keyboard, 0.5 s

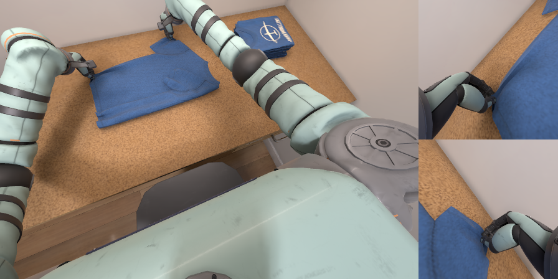R -125 442 576, -1 100 1, -56 -2 83, 0, tips 14 38 101, 17 49 105, 4 43 102. L -382 442 360, -1 100 0, 41 0 -91, 0, tips 15 -38 102, 19 -49 105, 6 -45 104. Base. Camera 1255, 8 95 29, 100 -9 0

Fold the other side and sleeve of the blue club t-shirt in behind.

R> d10 r41 s21 i3 e2 j1 thumb 0 1 0 L> d2 r13 s4 i3 j1
